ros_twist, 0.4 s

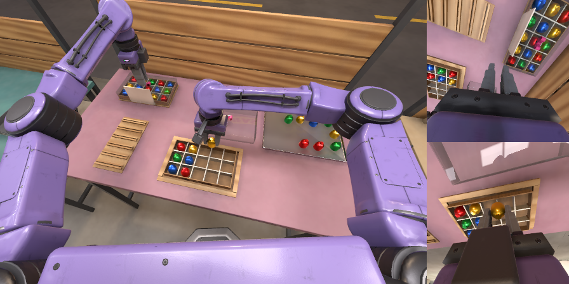R 454 -8 938, -1 -1 -100, -25 -97 1, 32. L 672 243 1032, 0 0 -100, 100 -8 0, 17. Base. Head -2 58. Camera 119 -2 1462, 53 -2 -85, -3 -100 0

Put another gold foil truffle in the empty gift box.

right_twist: {linear: {x: -0.008, y: 0.029, z: -0.101}, angular: {x: 0.00, y: 0.00, z: 0.00}}
right_gripper: {position: 0.026}
left_twist: {linear: {x: 0.000, y: 0.000, z: 0.000}, angular: {x: 0.00, y: 0.00, z: 0.00}}
left_gripper: {position: 0.017}
cmd_vel: {linear: {x: 0.000, y: 0.000}, angular: {z: 0.000}}
head: {pan: 0.00, tilt: 0.00}
